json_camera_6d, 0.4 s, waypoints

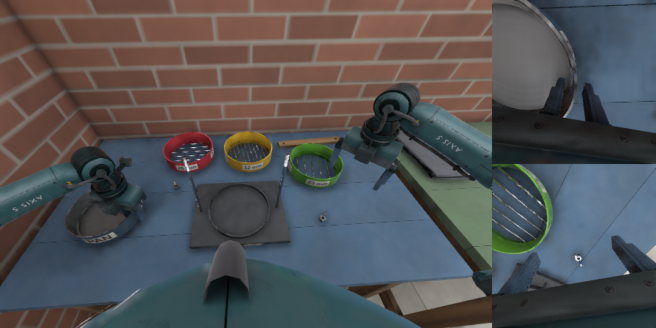R 294 26 526, 0 70 71, 75 47 -47, 110. L -318 147 552, 0 70 71, 98 14 -14, 28. Base. Head -4 46. Camera 531, 0 -70 -72
{"right": {"position": [0.294, 0.026, 0.526], "rotation": [0.662, -0.534, 0.527, 0.750, 0.469, -0.467], "gripper": 0.110}, "left": {"position": [-0.318, 0.147, 0.552], "rotation": [0.198, -0.701, 0.685, 0.980, 0.140, -0.140], "gripper": 0.028}, "base": [0.000, 0.000, 0.000], "head": [-0.070, 0.801]}

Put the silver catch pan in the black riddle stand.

{"right": {"position": [0.294, 0.026, 0.525], "rotation": [0.662, -0.534, 0.527, 0.750, 0.469, -0.467], "gripper": 0.110}, "left": {"position": [-0.318, 0.146, 0.552], "rotation": [0.198, -0.701, 0.685, 0.980, 0.140, -0.140], "gripper": 0.000}, "base": [0.000, 0.000, 0.000], "head": [-0.068, 0.801]}
